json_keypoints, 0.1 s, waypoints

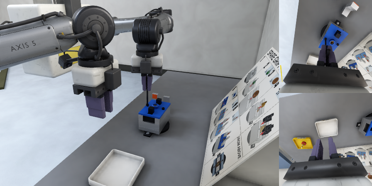R 463 -367 185, 0 0 -100, -1 100 0, 19. L 475 -119 151, 0 0 -100, 96 26 0, 5. Base. Camera 701 -684 390, -38 83 -40, 91 41 -2
{"right": {"points": [464.0, -366.9, 305.0, 463.6, -386.9, 185.1, 463.2, -347.5, 185.0]}, "left": {"points": [474.8, -118.8, 270.5, 486.9, -115.3, 150.5, 463.2, -121.8, 150.5]}, "base": [0.0, 0.0, 0.000]}

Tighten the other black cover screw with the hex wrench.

{"right": {"points": [464.0, -366.8, 305.2, 463.5, -386.7, 185.2, 463.4, -347.3, 185.1]}, "left": {"points": [475.6, -117.0, 269.9, 479.4, -107.4, 149.9, 472.0, -126.0, 149.9]}, "base": [-0.4, 0.1, 0.000]}
